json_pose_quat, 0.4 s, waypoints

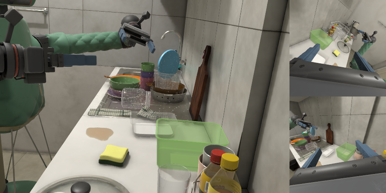R 503 -527 306, 76 64 -7, 64 -74 22, 110. L 618 -108 304, 23 -93 -27, -89 -31 33, 110. Camera 663 -1114 423, -1 95 -31, 100 3 7
{"right": {"position": [0.503, -0.527, 0.306], "rotation": [0.162, -0.656, -0.324, -0.662], "gripper": 0.110}, "left": {"position": [0.618, -0.108, 0.304], "rotation": [0.448, 0.704, -0.376, 0.403], "gripper": 0.110}}

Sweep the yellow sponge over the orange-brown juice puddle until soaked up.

{"left": {"position": [0.585, -0.270, 0.272], "rotation": [0.313, 0.808, -0.276, 0.416]}}
